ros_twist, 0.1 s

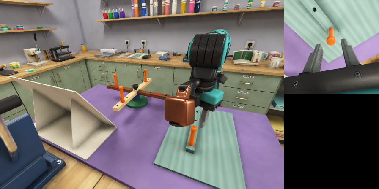R 891 55 142, 0 0 -100, 28 96 0, 38. Camera 1284 119 440, -72 -51 -47, -56 83 -5

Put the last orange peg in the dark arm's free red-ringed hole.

twist: {linear: {x: -0.005, y: -0.013, z: -0.004}, angular: {x: 0.00, y: 0.00, z: 0.00}}
gripper: {position: 0.038}
